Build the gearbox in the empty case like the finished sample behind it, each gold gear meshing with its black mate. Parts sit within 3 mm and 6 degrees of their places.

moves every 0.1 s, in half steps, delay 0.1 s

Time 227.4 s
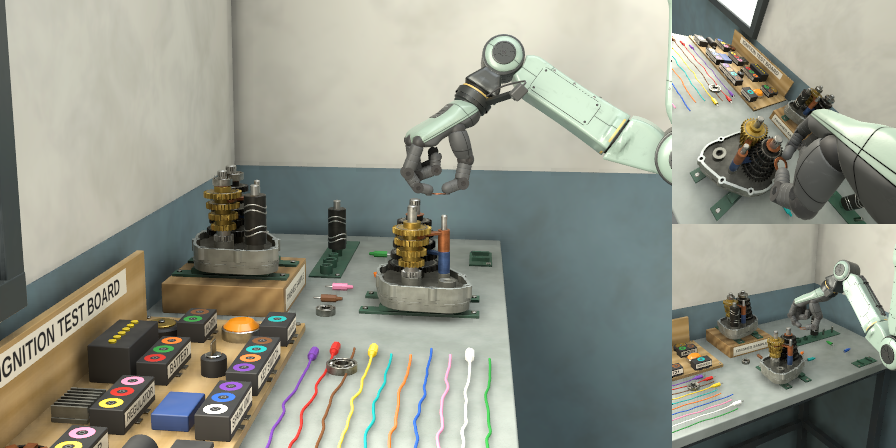C512 R541570642499600492403497475006t522537629i524571631m508553578r486551569e643552636

R456472418514468508500
R458476424512470508500
R468498441507478508500
R479520464504486506500
R490520484501492503500
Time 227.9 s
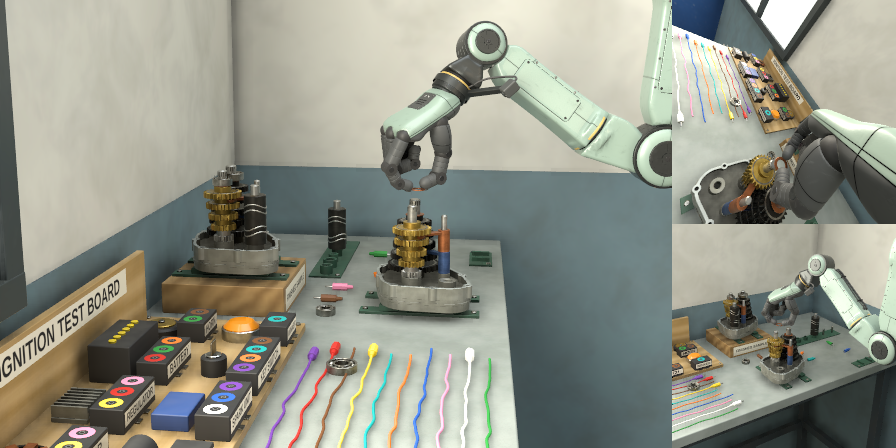C512 R530566623494600503413496451006t522537629i524571631m508553578r486551569e633552638

R497508497i500497499
Rt500502499m500500501r500499501
Ri500498499m500500502r500499502
Rm500500503r500499503
R497504501501500494500
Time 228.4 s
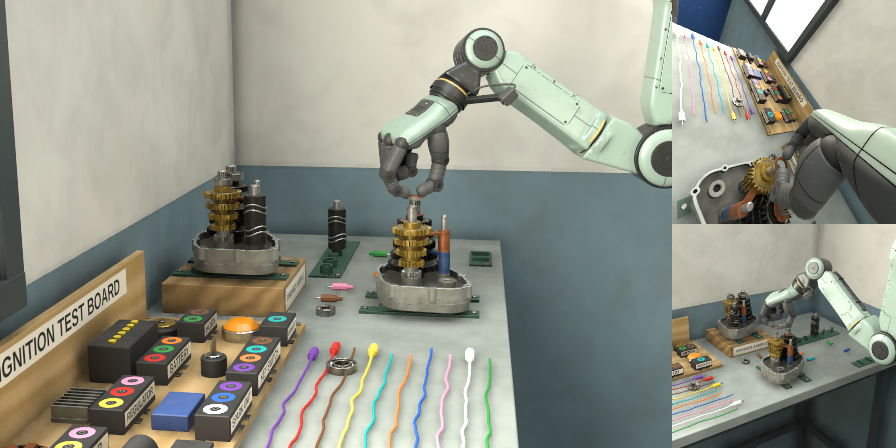C512 R530568622493600503414495449006t522537629i524571631m508553579r486550570e633553638

R495506502501500489500m500500502
R495508502500500491500
R497508501
R500508500
R501510498
